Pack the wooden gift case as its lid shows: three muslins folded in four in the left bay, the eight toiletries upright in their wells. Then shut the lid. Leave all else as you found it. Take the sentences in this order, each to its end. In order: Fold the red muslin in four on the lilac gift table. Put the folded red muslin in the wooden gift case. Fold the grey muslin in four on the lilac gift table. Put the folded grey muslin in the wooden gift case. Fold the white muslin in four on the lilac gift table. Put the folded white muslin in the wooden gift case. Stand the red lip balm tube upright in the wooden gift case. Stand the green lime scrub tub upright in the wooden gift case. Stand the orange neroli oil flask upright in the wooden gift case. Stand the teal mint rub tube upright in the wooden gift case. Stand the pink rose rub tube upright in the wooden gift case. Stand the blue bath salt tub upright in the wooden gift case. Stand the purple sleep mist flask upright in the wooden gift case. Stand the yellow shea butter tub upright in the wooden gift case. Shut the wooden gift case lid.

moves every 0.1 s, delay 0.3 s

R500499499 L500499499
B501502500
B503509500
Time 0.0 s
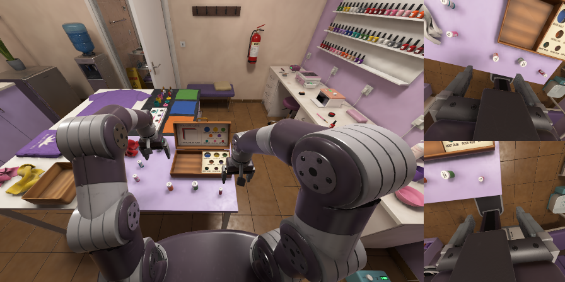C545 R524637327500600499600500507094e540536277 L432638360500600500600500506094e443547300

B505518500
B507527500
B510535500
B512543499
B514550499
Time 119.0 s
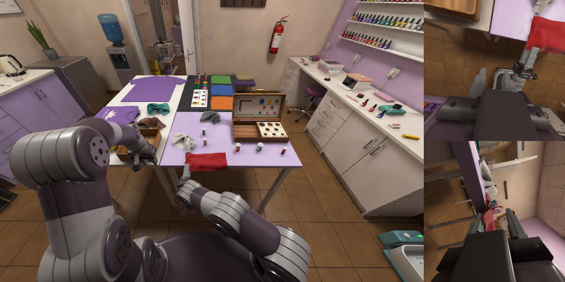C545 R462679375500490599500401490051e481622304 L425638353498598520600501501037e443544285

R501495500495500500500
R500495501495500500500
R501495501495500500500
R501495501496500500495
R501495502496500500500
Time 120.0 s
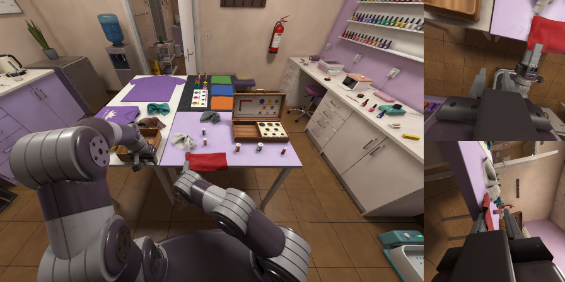C545 R462674377500507600500400507042e482607305 L425638353498598520600501501037e443544285

R501499500
hold
hold
hold
hold
hold
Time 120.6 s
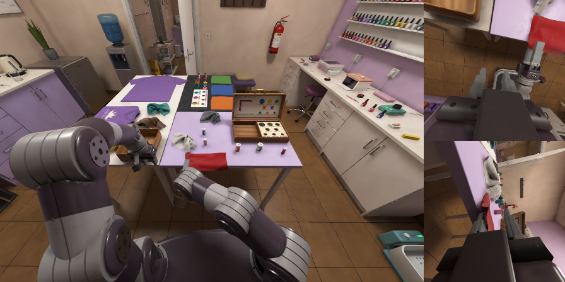C545 R462674378500510599500401510042e482605306 L425638353498598520600501501037e443544285

R501499500499500500497
R501499501
R501498503498501500494
R501498504497501500500
R501499504497500501500
R501499505497500501500
R501499505
R501498505
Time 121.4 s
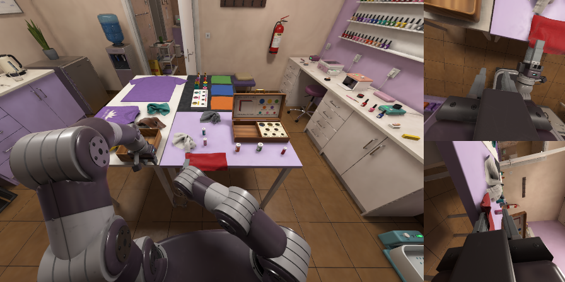C545 R462674379500514599500401514036e483603307 L426638353498598520600501501037e443544285

R501499505500500500497
R501500505
R501499504
R501499504499500500500
R501499505
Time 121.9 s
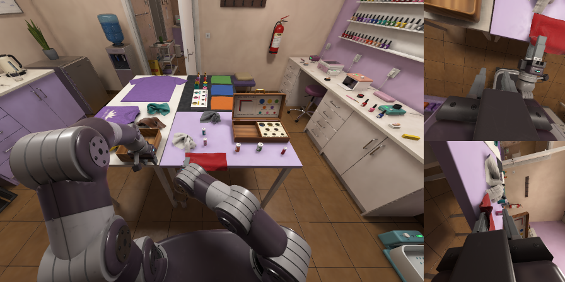C545 R462674383500516599500401516033e484602309 L425638353498598520600501501037e443544285

R500499505
R500499505
R501499505
R502500504
R501500504
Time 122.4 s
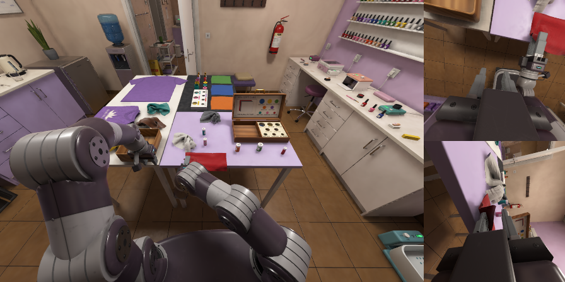C545 R462674386500517599500401517033e485603310 L425638353498598520600501501037e443544285

R501499504
R501499502
hold
hold
hold
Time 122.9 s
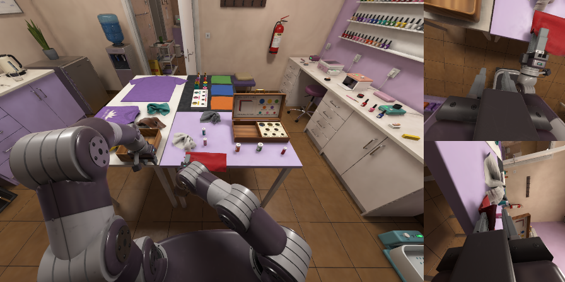C545 R462674388501517599500401517033e486604311 L425638353498598520600501501037e443544285

R501499497
R500499496
R499499493
R499498491500500500503
R500498490
R499499490
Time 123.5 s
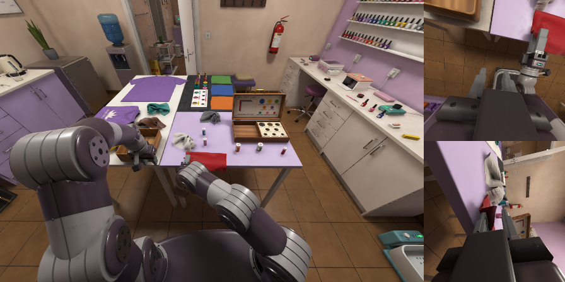C545 R462674386500517599500401517035e485603310 L425638353498598520600501501037e443544285

R499499490
R499498490499500500500
R499498493
R500499495
hold
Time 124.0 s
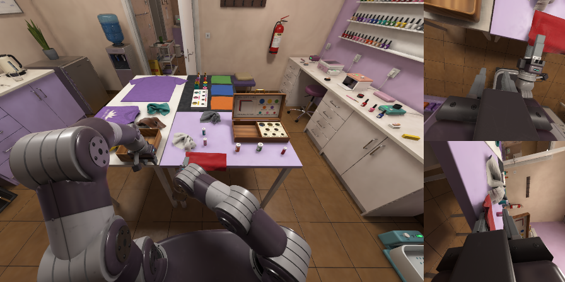C545 R461674381500518598500402518036e484602308 L425638353498598520600501501037e443544285

hold
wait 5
R501500499501499500495
R501502499501499500482
R502503499
R501504499500500500490
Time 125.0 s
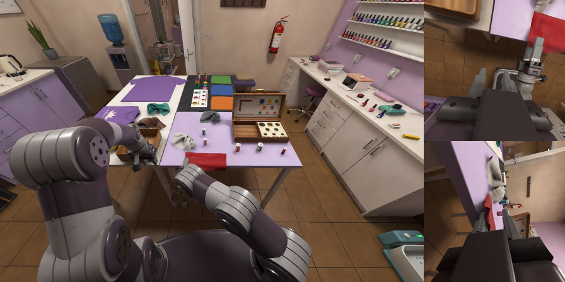C545 R461674380500518598500402518036e483602307 L425638353498598520600501501037e443544285

R501505498
R501505498501500501495
R501504498
R501502498500500500500
R501500499
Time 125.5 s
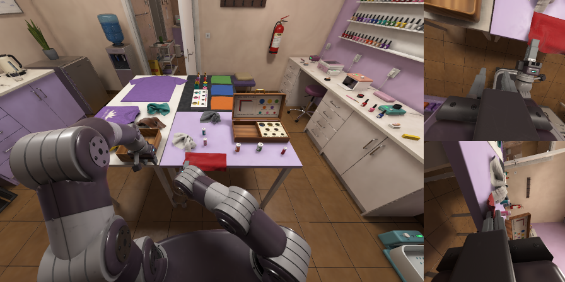C545 R461677380499517599500401517006e483605307 L425638353498598520600501501037e443544285

hold
hold
hold
hold
hold
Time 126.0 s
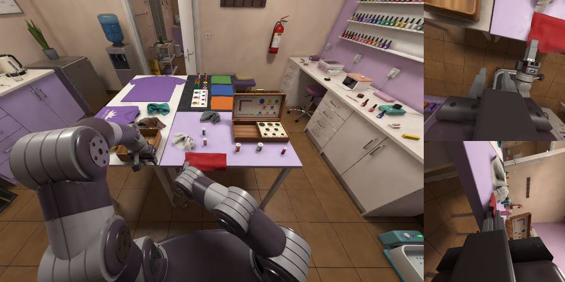C545 R461678380499517599500401517006e483605307 L425638353498598520600501501037e443544285

hold
hold
hold
hold
hold
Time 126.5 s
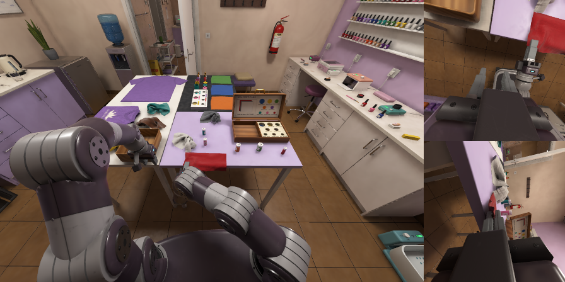C545 R461678380499517599500401517006e483605307 L425638353498598520600501501037e443544285

hold
hold
hold
hold
hold
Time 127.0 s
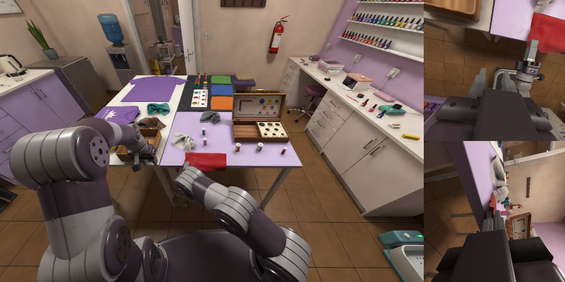C545 R461678380499517599500401517006e483605307 L425638353498598520600501501037e443544285

hold
hold
hold
hold
hold
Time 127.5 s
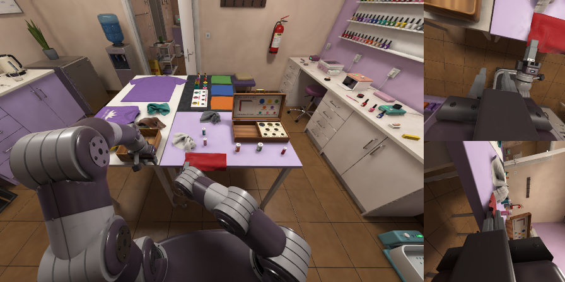C545 R461678380499517599500401517006e483605307 L425638353498598520600501501037e443544285

hold
hold
hold
hold
hold
